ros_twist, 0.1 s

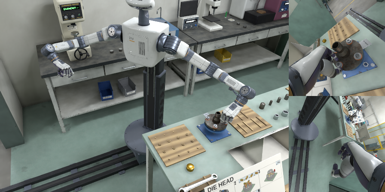R 439 -421 1018, 24 9 -97, -36 93 0, 22, tips 16 21 107, 17 72 108, 7 44 74, -10 40 66, -22 39 60. L 171 669 909, 0 0 -100, -87 49 0, 15, tips 15 -26 124, 15 -68 125, 6 -44 74, -10 -40 66, -21 -39 60. Base. Camera 1307 775 1906, -67 -41 -61, -52 85 -1

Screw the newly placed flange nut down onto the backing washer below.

right_twist: {linear: {x: 0.000, y: 0.000, z: 0.000}, angular: {x: 0.00, y: 0.00, z: 0.00}}
right_gripper: {position: 0.022}
right_thumb: {thumb_x: 0.000, thumb_y: 0.000, thumb_z: 0.000}
right_index: {index_x: 0.000, index_y: 0.000, index_z: 0.000}
right_middle: {middle_x: 0.000, middle_y: 0.000, middle_z: 0.000}
right_ring: {ring_x: 0.000, ring_y: 0.000, ring_z: 0.000}
right_little: {little_x: 0.000, little_y: 0.000, little_z: 0.000}
left_twist: {linear: {x: -0.005, y: 0.006, z: -0.015}, angular: {x: -0.18, y: 0.01, z: 1.66}}
left_gripper: {position: 0.015}
left_thumb: {thumb_x: 0.000, thumb_y: 0.000, thumb_z: 0.000}
left_index: {index_x: 0.000, index_y: 0.000, index_z: 0.000}
left_middle: {middle_x: 0.000, middle_y: 0.000, middle_z: 0.000}
left_ring: {ring_x: 0.000, ring_y: 0.000, ring_z: 0.000}
left_little: {little_x: 0.000, little_y: 0.000, little_z: 0.000}
cmd_vel: {linear: {x: 0.000, y: 0.000}, angular: {z: 0.00}}
